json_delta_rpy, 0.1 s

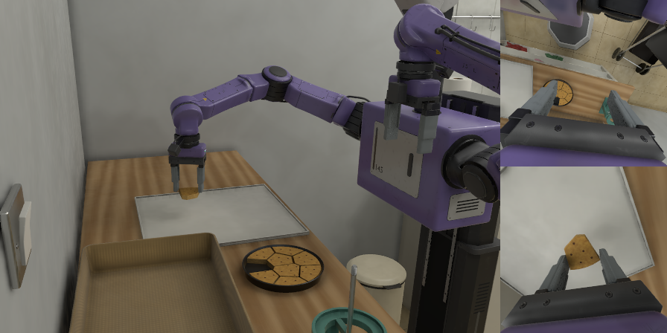R 595 -282 88, 1 0 -100, 91 -41 1, 58. L 260 199 318, 0 0 -100, 0 100 0, 94. Base. Camera 866 954 566, -33 -89 -32, -94 34 1

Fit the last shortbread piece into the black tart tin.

{"right": {"position": {"x": -3.6, "y": 20.1, "z": 6.9}, "rotation": {"roll": 0.0, "pitch": -0.1, "yaw": 5.2}, "grip": 0.60}}
